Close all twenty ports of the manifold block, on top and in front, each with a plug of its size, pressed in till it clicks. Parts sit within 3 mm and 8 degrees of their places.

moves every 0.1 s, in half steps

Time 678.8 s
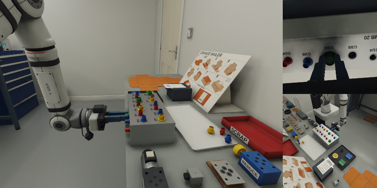C520 R493563375599500512488500599018e435474344

R508498500
R504498501500500500511
R502498502
hold
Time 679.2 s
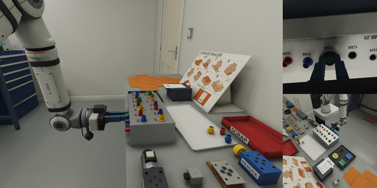C520 R493563375599500512488500599022e434474344

R502500500
R498500498
R479500496
R460494492500500502500
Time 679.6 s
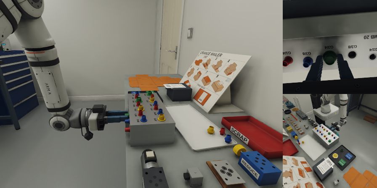C520 R491563374599500512488500599029e433474344

R470472476501494514500
R501446457500488529497
R531434442502488536500
R548438439504490538500
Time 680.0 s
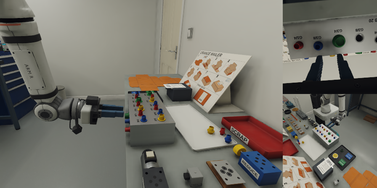C520 R489555368597514518482498598029e434456326

R565450441504492536500
R576460443503492534500
R583474448503490534500
R585486449504490536500
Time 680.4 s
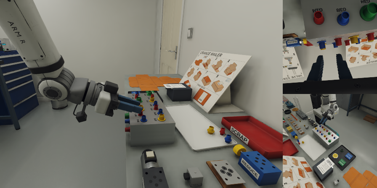C520 R506545354587541527476489596026e443440296

R582496444504488536500
R575504441501488535500
R573512442499488535500
R575516447499490535500
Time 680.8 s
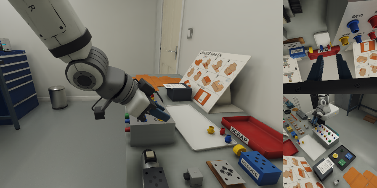C520 R524545342571562534471482594026e446436279

R578520455498492537500
R580524465494494538500
R583528478492494539500
R586530492491496537500
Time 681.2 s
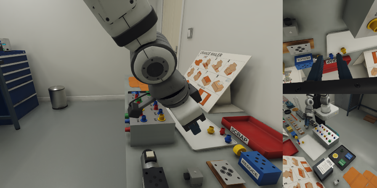C520 R541550335549580535471477593026e457438279

R589532504487500535500
R588532518485502534500
R582534530482504532500
R578532539480506531500
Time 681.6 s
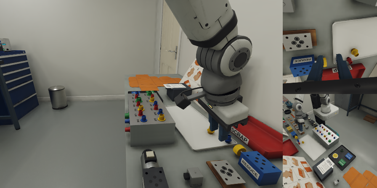C520 R560557338526593525478481596026e479449289

R569530547478506529500
R562528550477506527500
R552524550477508525500
R542518544478508523500
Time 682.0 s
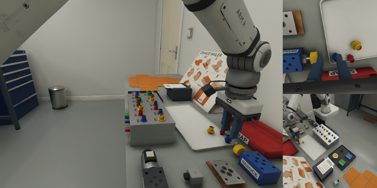C520 R574563349506600506486495599026e498467302

R524510528486504513500
hold
R498496500
R500498500502500500500
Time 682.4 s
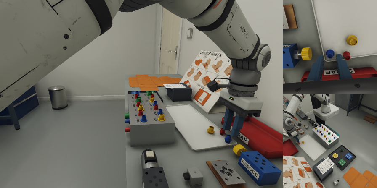C520 R577564352500600500488500599026e503475307

hold
R500502500
R500516500
R500530500
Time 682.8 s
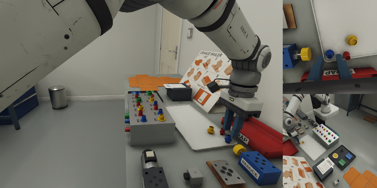C520 R577566352500600500488500599026e503476307

R500530500
R500520500
hold
hold
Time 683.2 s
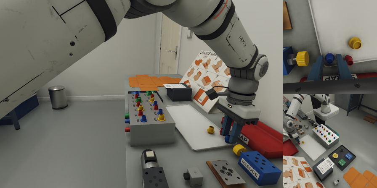C520 R577570352500600500488500599026e504477308

R500500500500500500474
hold
hold
hold
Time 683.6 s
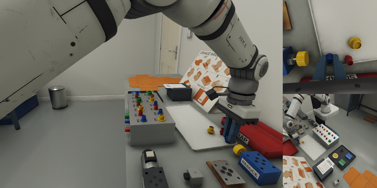C520 R577570352500600500488500599012e504477308

hold
hold
R498498498
R488488492507500492500
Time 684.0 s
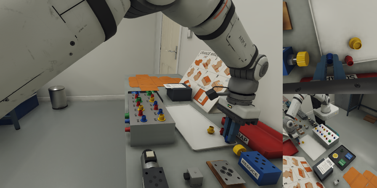C520 R577570352501600501488499599012e504477307

R474478483513500485500
R458460474518498478500
R447452470521498473500
R434452477524498470500
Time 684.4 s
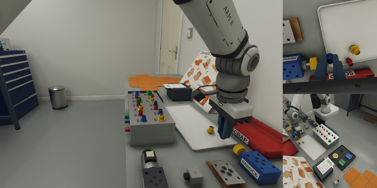C520 R567562347518597516485487598012e491460299

R425460485524500468500
R422472496522500469500
R417480503520500469500
R416482510520500469500
